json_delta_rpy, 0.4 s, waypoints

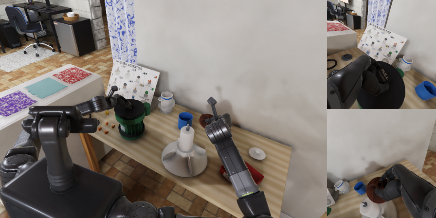R 564 -317 350, 55 56 -62, 71 -70 0, 11, tips 16 28 124, 16 64 125, 7 45 63, -10 43 56, -22 42 51. L 670 166 226, 53 -56 -64, -73 -68 -1, 29, tips 14 -17 124, 13 -77 125, 6 -45 62, -10 -42 56, -22 -42 51. Base. Camera -158 -365 928, 74 28 -61, 37 -93 2

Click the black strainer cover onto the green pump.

{"right": {"position": {"x": -0.6, "y": -0.1, "z": 0.7}, "rotation": {"roll": 0.0, "pitch": -0.1, "yaw": 0.0}, "grip": 0.00, "thumb": {"thumb_x": 2.2, "thumb_y": 23.9, "thumb_z": -8.0}, "index": {"index_x": 3.3, "index_y": -22.2, "index_z": -8.2}, "middle": {"middle_x": 0.0, "middle_y": 0.1, "middle_z": 0.0}, "ring": {"ring_x": -0.5, "ring_y": 0.0, "ring_z": 0.6}, "little": {"little_x": 0.3, "little_y": 0.0, "little_z": -0.1}}, "left": {"position": {"x": 0.4, "y": -0.7, "z": -3.0}, "rotation": {"roll": 0.0, "pitch": 0.0, "yaw": 0.1}, "grip": 0.14, "thumb": {"thumb_x": 4.7, "thumb_y": -41.6, "thumb_z": -15.0}, "index": {"index_x": 7.7, "index_y": 42.2, "index_z": -15.8}, "middle": {"middle_x": 0.0, "middle_y": 0.8, "middle_z": 0.7}, "ring": {"ring_x": -0.1, "ring_y": -0.2, "ring_z": -0.1}, "little": {"little_x": 0.4, "little_y": 0.0, "little_z": -0.2}}, "base": {"forward": 0.1, "left": 0.1, "turn_left": 0.0}}
